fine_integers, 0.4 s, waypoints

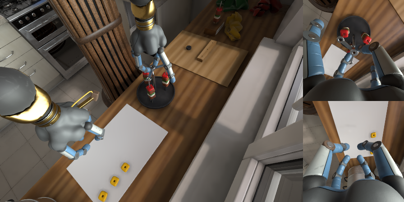R 624 -408 190, 0 0 -100, 73 -68 0, 42, tips 0 -31 179, 30 0 179, 0 31 179, -31 0 179. L 548 -44 204, 0 0 -100, -7 100 0, 22, tips 0 20 178, 116 0 177, 0 -21 178, -116 0 177. Camera 904 -294 637, -44 26 -86, 66 74 -11
62417,-40819,18973,-28792,-12507,-20,4163,0,-3053,17885,3033,-41,17885,-11,3070,17908,-3082,-6,17882,54828,-4397,20404,1146,-31359,37,2173,0,2047,17768,11574,-9,17671,21,-2086,17768,-11599,15,17715

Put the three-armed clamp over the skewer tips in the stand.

62420,-40845,18963,-28809,-12513,-8,4157,0,-3069,17889,3024,-41,17845,-11,3057,17911,-3093,-6,17878,54795,-4429,19357,1136,-31349,23,667,0,1059,17226,11624,-9,17660,19,-653,16984,-11644,14,17660
